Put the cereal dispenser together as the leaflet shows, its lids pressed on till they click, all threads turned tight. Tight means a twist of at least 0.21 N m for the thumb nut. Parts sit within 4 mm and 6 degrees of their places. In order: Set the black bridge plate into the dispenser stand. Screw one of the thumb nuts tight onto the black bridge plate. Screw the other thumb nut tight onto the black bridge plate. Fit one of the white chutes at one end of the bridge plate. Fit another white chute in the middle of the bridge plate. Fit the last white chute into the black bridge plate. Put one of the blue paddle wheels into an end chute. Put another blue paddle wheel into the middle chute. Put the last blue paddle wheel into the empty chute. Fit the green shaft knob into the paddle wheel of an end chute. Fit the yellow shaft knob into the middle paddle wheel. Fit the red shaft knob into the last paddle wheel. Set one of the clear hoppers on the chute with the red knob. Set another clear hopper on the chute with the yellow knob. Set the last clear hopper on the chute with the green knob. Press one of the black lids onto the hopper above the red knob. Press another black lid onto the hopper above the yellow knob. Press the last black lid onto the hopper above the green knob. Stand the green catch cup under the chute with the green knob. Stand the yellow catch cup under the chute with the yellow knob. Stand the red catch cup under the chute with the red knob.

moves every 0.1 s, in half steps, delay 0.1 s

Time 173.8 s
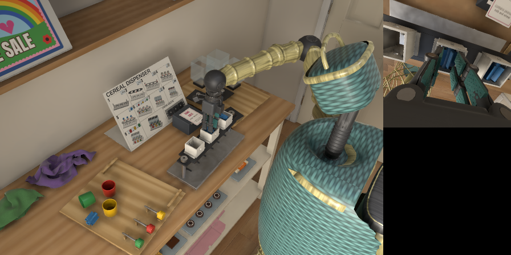C543 R533759539498600500557501582025e638697599

R420486431501466498500e383492491
R412500428500464500500
R414504429500464500500
R417504428499464502500
R417508428499464502513e387502467
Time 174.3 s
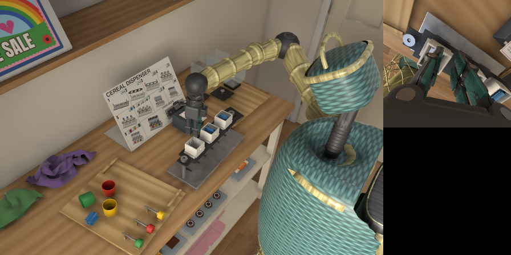C543 R513755523499600500531500595025e609694596

R415512427499464502500e389510463
R413512426499462502500e390506457
R414514429499462502500e394508453
R416514430499464502500e401514451
R416516430499464502500e404514446
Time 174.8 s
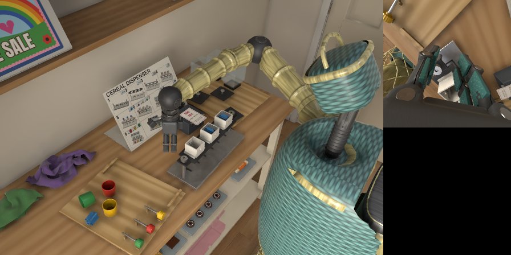C543 R490758504499600499496500600038e579694586

R418518430499464502500e411510445
R418518430499464502500e412510439
R417518432501464503500e415514436
R418520430501464503500e419518433
R418522430499464502500e424516431
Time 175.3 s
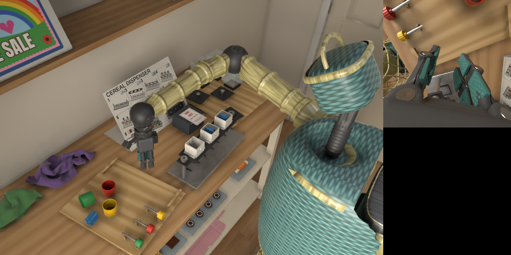C543 R467762485500600499463501593038e553698570

R417524432499464502500e428520428
R417524432499464502500e428520422
R417524432501464503500e434520420
R417528432501464503500e434524414
R419530433499464502500
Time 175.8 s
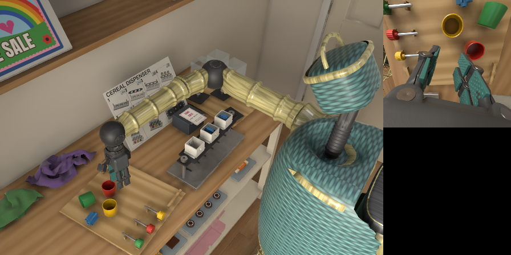C543 R444768467500600499434501575038e533703549

R419532433499464502500
R421536437501464503500
R431540444501468503500
R451540459501474503500
R470532479500482504500
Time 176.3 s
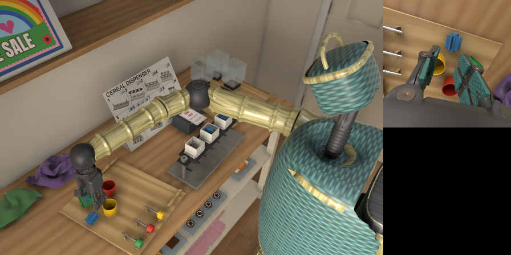C543 R423778449501600499413502550038e517710524

R489516495
R497502501
hold
R499500502500500500500
hold
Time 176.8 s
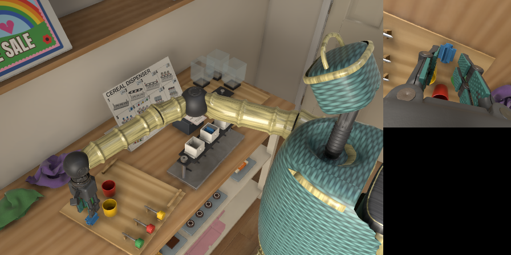C543 R419782446500600499410500543038e515712519

R501500503
hold
hold
hold
R501500503
hold
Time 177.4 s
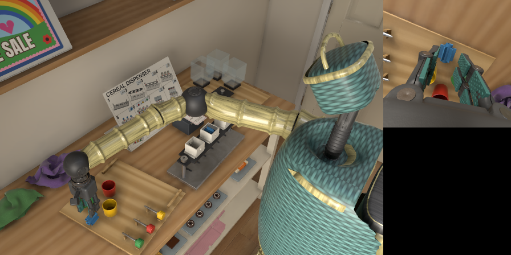C543 R419782446500600499409501543038e515712519

hold
hold
R501522498
R504546497
R503554499501502498500
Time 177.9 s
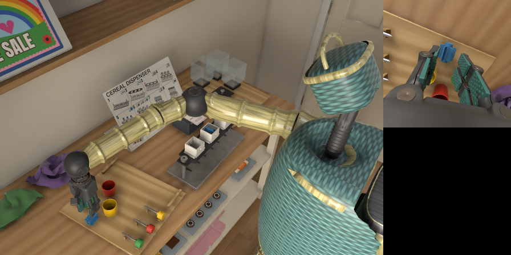C543 R420783447500600499410501543038e515713519

R500546500
R501528498
hold
hold
R500498500500500500462
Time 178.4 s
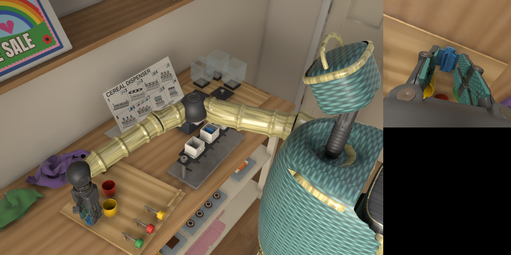C543 R420793446501600499410501543038e515718518

hold
R500500500
hold
hold
hold
R502468501500494500500
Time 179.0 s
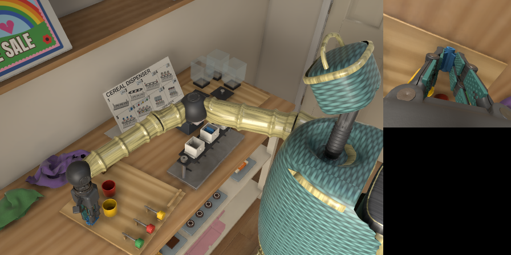C543 R420793446501600499410501543022e515718518

R505436504500486500500
R516410512500478500500
R530404521500472500500e516456541
R543406531500470500500e526456557
R556416542500470500500
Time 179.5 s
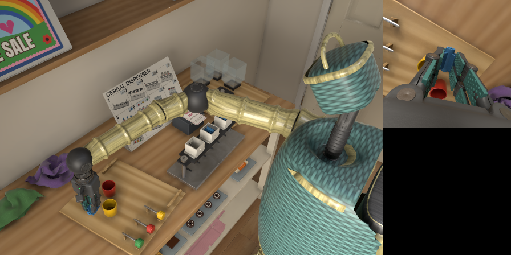C543 R423776449500600500404500529022e517709524

R567428549501468498500
R575440553499468497500
R580450560499468497500
R583460563499470497500
R583466563500470496500e561488577
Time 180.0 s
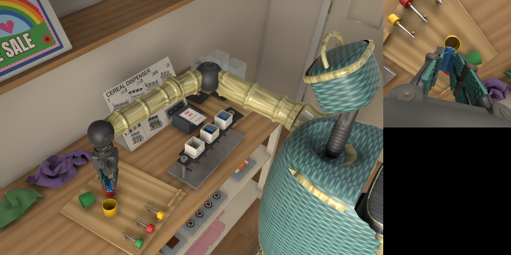C543 R442758462500600500400500500022e530698545

R586472562502468496500e563494574
R589478564501468498500
R588482566499468497500
R588486566499468497500
R589488564501470498500
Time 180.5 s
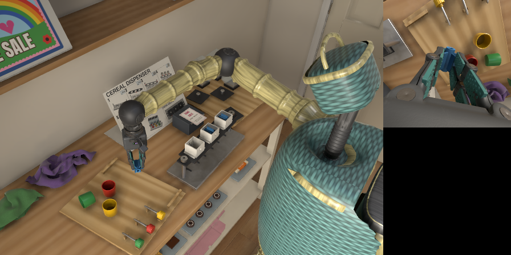C543 R465751479500600500404500472022e549696566

R589492564502470496500e584504566
R590494567502468496500e587510563
R590500567501468498500e590512558
R588502566499468497500
R589506564499468497500
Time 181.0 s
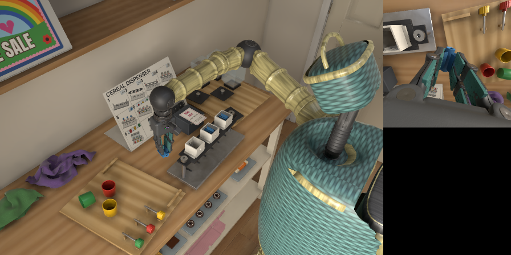C543 R489749496500600501416500445022e572696583

R589506564501470498500
R589512564501470498500e606516543
R584516561502470496500e598522535
R562526547502478496500
R536532526501486498500
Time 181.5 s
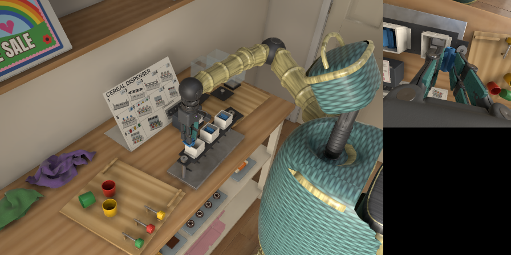C543 R513751513501600501436501424022e601700595

R514524509
R504508502
hold
R500500500
hold
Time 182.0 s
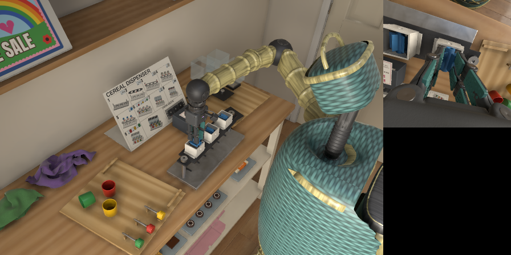C543 R518755517501600501440502420022e607702596

hold
R499500497
R497500496
hold
R498500499
hold
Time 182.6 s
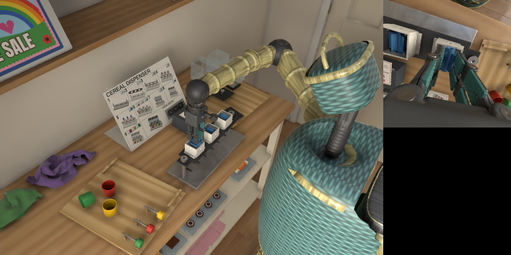C543 R517756517501600501440502420022e606702596

hold
R501502503500498500500
R499506506499498502500
R498508504499498502500
R500508500
hold
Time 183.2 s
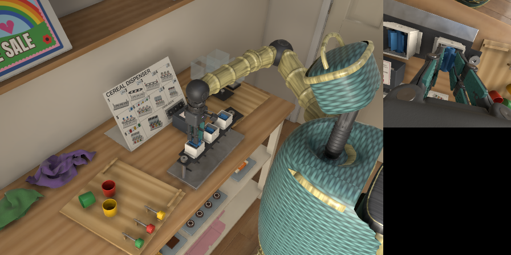C543 R517757518501600501441501419022e608703597

hold
R500500500
hold
R500502500
R498512499
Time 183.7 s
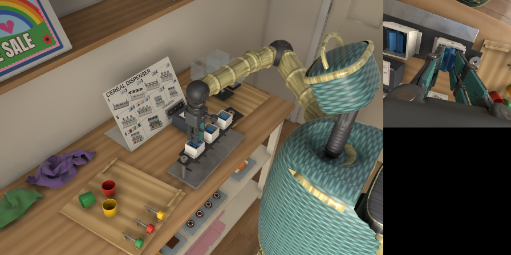C543 R517758518501600501442501419022e608703597

R498522499
R500522500
R501518498
hold
hold
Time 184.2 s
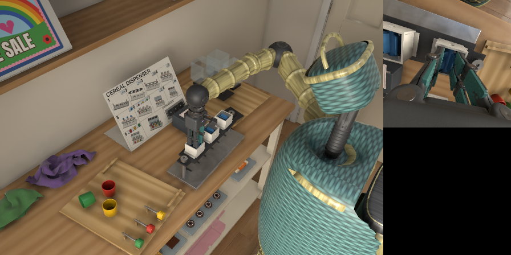C543 R517763518501600501442501419022e608705597

R500500500
R500500500
R500500500500500500510
R498500499500500500504
hold
R500502500
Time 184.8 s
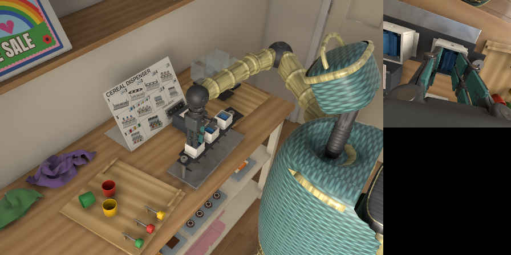C543 R517762518501600501442501419027e608705597

R500498500
R500480500e502498501
R501460498
R501452498
R501460498
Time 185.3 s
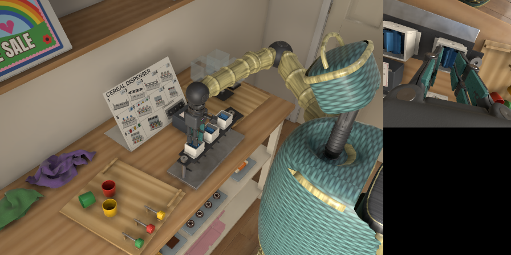C543 R517758518500600501442501419026e608704597

R498476499
hold
hold
hold
R501500498 B499500500
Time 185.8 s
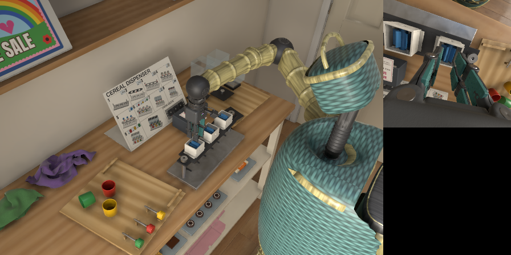C543 R517752518501600501442501419026e608701596

B491500500
B476500500
B462500500
B453500500
B450500500
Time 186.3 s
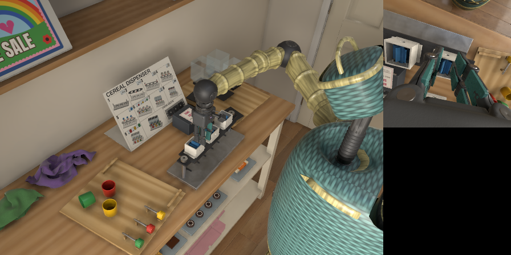C543 R527753511501600500442501419026e615701591

B453500500
B464500500
B480500500
hold
hold
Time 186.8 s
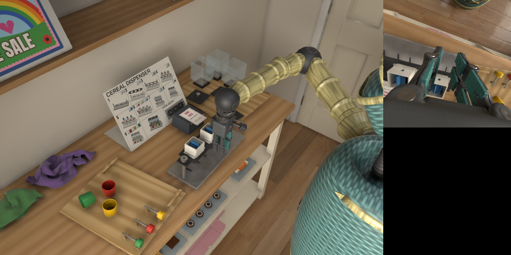C543 R542752499500600501442501419026e632701579

hold
hold
hold
hold
hold
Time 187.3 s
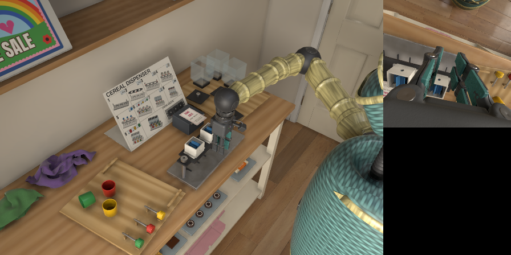C543 R542752500500600501441501419026e632701579

hold
hold
R496500494
R478502476
R460506454500498500500
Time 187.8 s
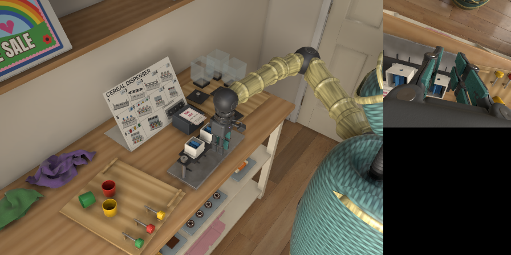C543 R541753499501600501441501419026e631701579

R443514433e411506474
R432524419500498500500e394514463
R429530416500496500500e392514458
R430532419499496502522e397510452
R430532419499498502500e402514450
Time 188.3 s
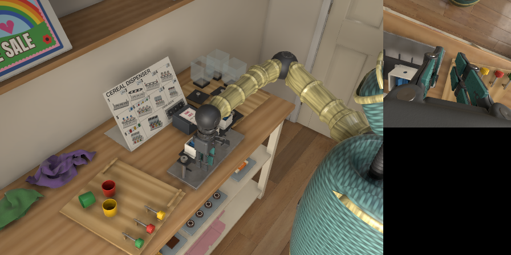C543 R524758480501600501444501417026e607702571

R430532419499498502500e403520443
R430532419499496502500e410516442
R430534419e413516437
R432534419499498502500e416524434
R432532419499498502500e421520432
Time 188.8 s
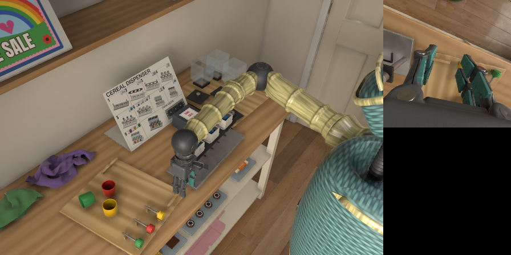C543 R505767459501600501446501416048e581706555

R432534419499496502500e423520429
R430536419e427524424
R430534419499498502500e431518421
R432538419499496502500e436524419
R431534421e440524416
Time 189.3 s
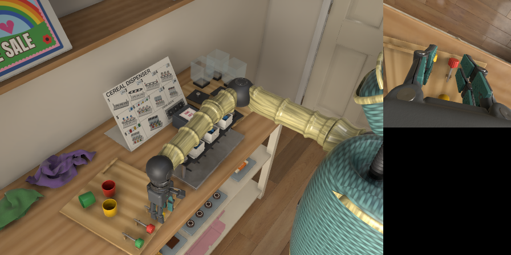C543 R486777437501600500448501415048e560712535

R434534425e447520420
R447530435499498502500e459522432
R459520452
R476510476
hold
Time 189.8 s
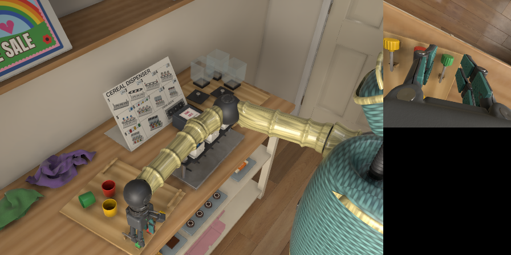C543 R471784420501600500450501413048e546717515

hold
hold
hold
hold
R502500501
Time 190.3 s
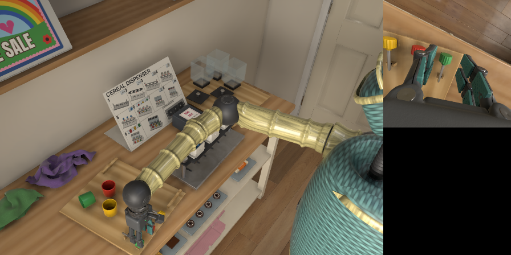C543 R471784420500600500450500414048e546717514

hold
hold
hold
R501518498
R501538498500498500500
R501550498
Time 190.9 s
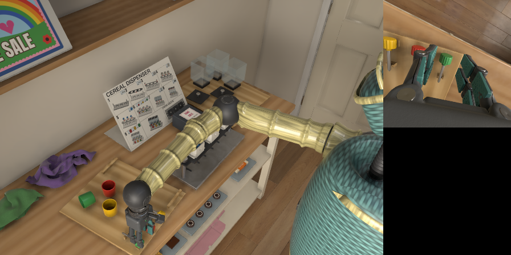C543 R471786420500600500450500414048e546718514

R500548500
R500542500
R500534500
R501518498
hold
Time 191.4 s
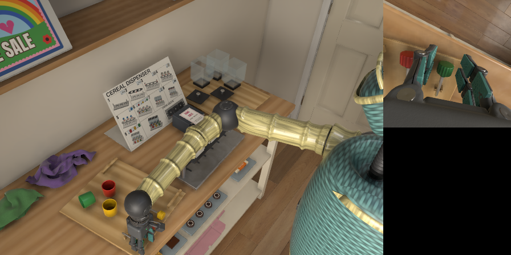C543 R471798420501600500450500413048e546724513

hold
R502500501499500502460
R500500500500500500460
R500500500500500500460
R500500500500500500466
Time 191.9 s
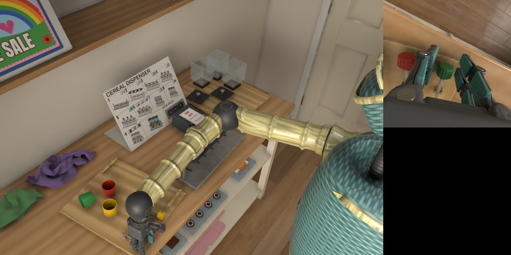C543 R471798420500600500451500413034e546724514

hold
hold
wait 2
R502470501
R509442504e502474510
R535430519500502500500e518470537
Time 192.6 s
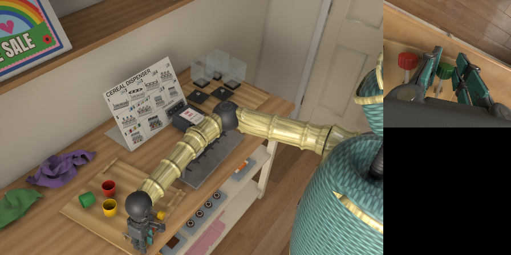C543 R472796420500600500451500413030e546723514

R564440537
R578452550500502500500
R585464555
R586472558501502498500e557484580
R586476560e561490577
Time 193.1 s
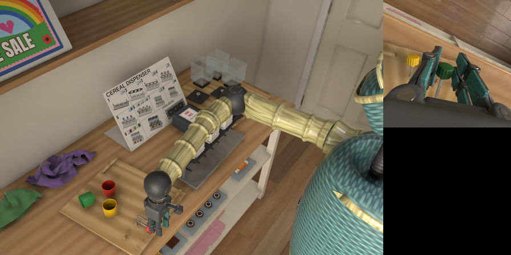C543 R488782430499600500449499414030e556715530

R587480565e564492574
R583482568501502498500
R580486569
R579486572499502497500e580488571
R578486574e585494569
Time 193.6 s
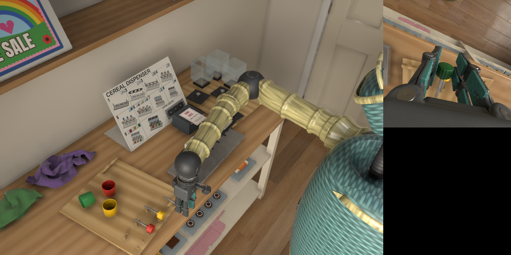C543 R511776447499600500448499415030e574711550

R577488576501502498500e588494566
R576488578501502498500e592492563
R574490579501502498500e600494560
R573492581501502498500e604494556
R570492581501502498500e609492551
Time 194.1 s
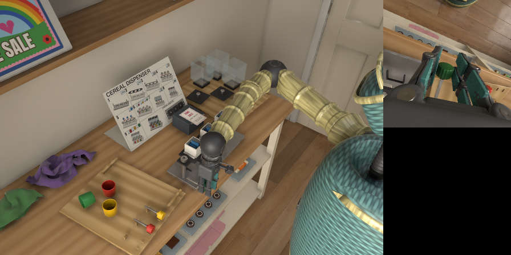C543 R531773467499600500447499415030e599710567

R567492584e615496547
R566494586501502498500
R565494588
R562494589501502498500e627496531
R559494590e626502524
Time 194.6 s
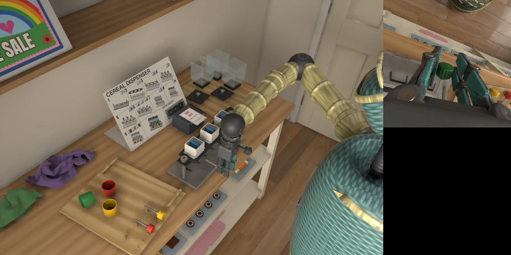C543 R550771490499600500445499416030e631708579

R557494591501502498500
R553494594
R554498592501502498500e621504501
R550494596e614506496
R545494596500502500500e604506489
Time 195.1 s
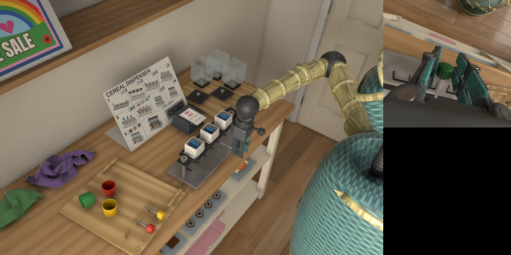C543 R565769515500600500444499417030e666707582

R541496597502504501500
R539500591
R530496578
R520498560
R508498530501502498500
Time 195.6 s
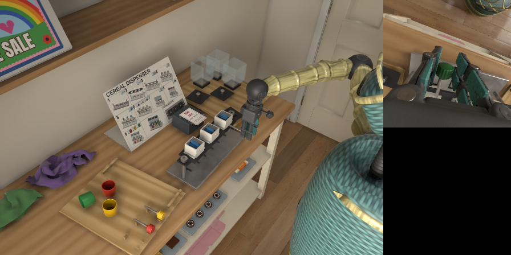C543 R576769540499600499443499418030e691708579

R501498507
R498500499
hold
R498500499
R488500501
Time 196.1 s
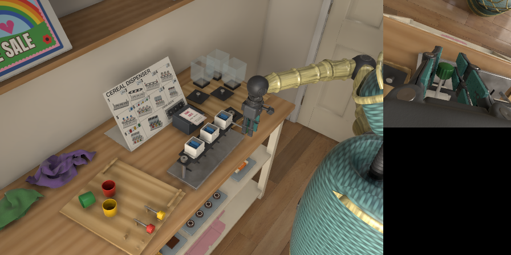C543 R577769544500600500442500419030e693708578

R479500503499502497500
R471498511
R465498519
R461498526500500500500e468506507
R458500529
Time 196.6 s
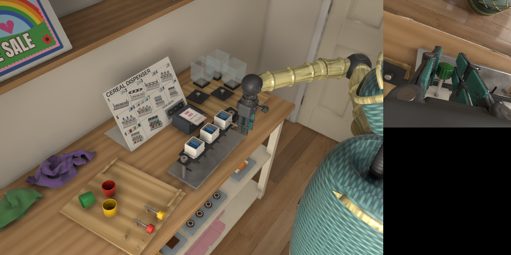C543 R572769547501600499441500419030e687707579

R460500528
R466500521
R481500513
hold
hold
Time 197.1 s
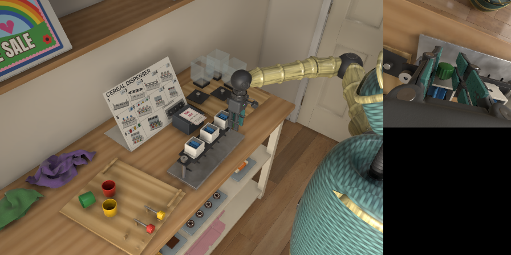C543 R563769553501600499441500419030e679708581

hold
hold
R499500497500500500514
hold
hold
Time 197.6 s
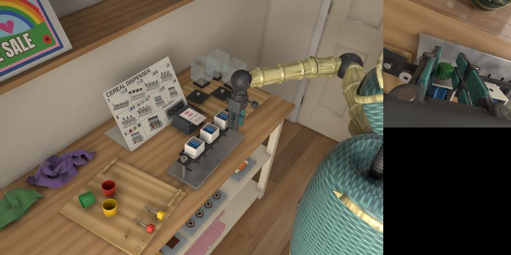C543 R563769553501600499441500419033e680708581

R498498499
R498492499
R500464500
R495438491
R479430466
